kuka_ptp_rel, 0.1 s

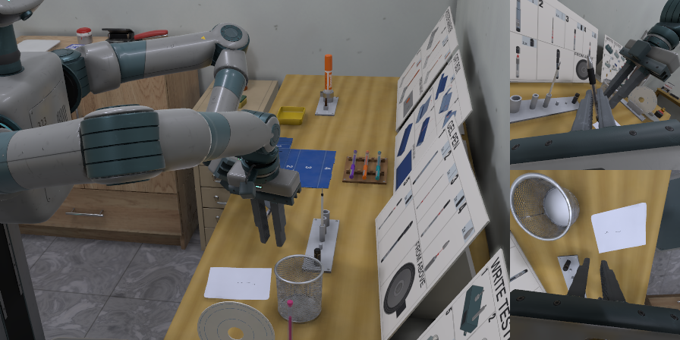R joints 115 33 -119 110 -74 57 -2, 586 -113 88, 7 20 -98, -94 35 0, 23. L joints 92 37 -122 131 -33 -48 -29, 584 -28 116, 62 -77 -13, -59 -58 57, 10. Torso joints 572. Base. Camera 688 -1250 828, -10 88 -46, 99 9 -4

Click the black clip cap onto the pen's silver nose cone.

R: PTP_REL {A1 -1.08, A2 -3.21, A3 -0.07, A4 -5.66, A5 1.41, A6 2.73, A7 -3.18}
R: GRIP(25.1)
L: PTP_REL {A1 -0.77, A2 1.06, A3 -0.21, A4 -1.02, A5 -3.67, A6 0.49, A7 -5.02}
L: GRIP(0.0)
